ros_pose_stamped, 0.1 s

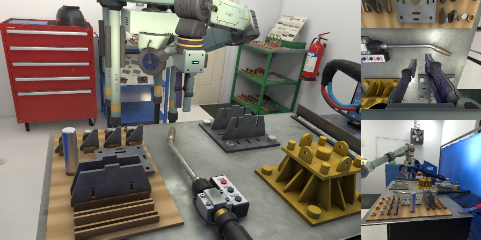R 641 -37 181, -1 0 -100, -100 1 1, 20. Base. Camera 1265 -314 432, -84 36 -40, 36 93 8
pose: {position: {x: 0.6409, y: -0.0374, z: 0.1805}, orientation: {x: 0.705, y: -0.710, z: -0.005, w: 0.002}}
gripper: {position: 0.0200}
base: {forward: 0.0000, left: 0.0000, turn_left: 0.000}

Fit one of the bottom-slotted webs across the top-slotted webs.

pose: {position: {x: 0.6675, y: -0.0873, z: 0.1796}, orientation: {x: 0.705, y: -0.710, z: 0.000, w: 0.001}}
base: {forward: 0.0001, left: 0.0000, turn_left: 0.000}
